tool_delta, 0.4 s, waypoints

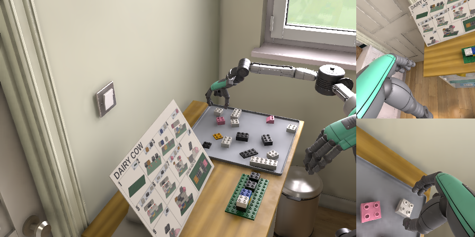R 138 858 1429, 0 100 1, -87 0 50, 56, tips 15 11 124, 23 82 126, 7 82 125, -10 40 66, -21 39 59. L 329 563 663, 0 100 0, 100 0 2, 96, tips 15 12 123, 21 -106 124, 4 -106 125, -13 -107 122, -28 -104 102. Base. Camera 909, -2 54 84, 100 5 0

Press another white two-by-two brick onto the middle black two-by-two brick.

R500499512500500500491t500505501i500495500m500495501r500500500l501500499 L500500500 B500500501
